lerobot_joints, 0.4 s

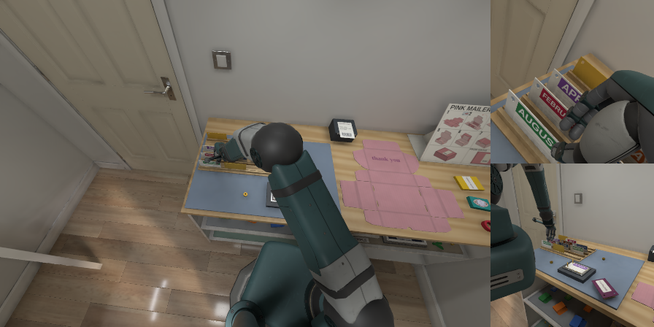R joints -55 56 91 -6 24, 409 554 101, -16 20 -97, 80 60 -1, 15, tips 15 32 124, 21 62 125, 4 62 126. Torso joints 756. Base. Head 26 57. Camera 3 204 874, 48 24 -84, 44 -90 0
{"j1.pos": -55.4, "j2.pos": 56.2, "j3.pos": 91.1, "j4.pos": -6.5, "j5.pos": 23.7, "grip.pos": 16, "thumb_x.pos": 15.3, "thumb_y.pos": 31.9, "thumb_z.pos": 124.0, "index_x.pos": 21.1, "index_y.pos": 62.1, "index_z.pos": 125.2, "middle_x.pos": 4.5, "middle_y.pos": 61.5, "middle_z.pos": 125.7, "t1.pos": 756.5, "forward.pos": 0.0, "left.pos": 0.0, "turn_left.pos": 0.0, "pan.pos": 26.1, "tilt.pos": 57.3}

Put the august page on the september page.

{"j1.pos": -55.4, "j2.pos": 57.1, "j3.pos": 90.8, "j4.pos": -7.3, "j5.pos": 23.7, "grip.pos": 16, "thumb_x.pos": 15.3, "thumb_y.pos": 31.7, "thumb_z.pos": 124.0, "index_x.pos": 21.1, "index_y.pos": 62.2, "index_z.pos": 125.1, "middle_x.pos": 4.5, "middle_y.pos": 61.7, "middle_z.pos": 125.8, "t1.pos": 756.4, "forward.pos": -0.1, "left.pos": 0.0, "turn_left.pos": 0.0, "pan.pos": 26.0, "tilt.pos": 57.3}
